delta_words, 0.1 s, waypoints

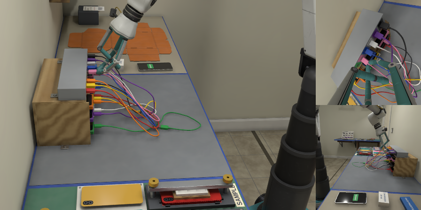R -164 562 1179, -50 87 -6, 86 50 11, 34, tips 0 53 154, 7 3 200, -8 3 200. Base. Camera 1596, 3 50 86, 100 -5 0

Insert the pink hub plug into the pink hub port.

R left 12 up 4 near 1 tipaway 0 open 1t500500500i485493494m515492493 B501500500
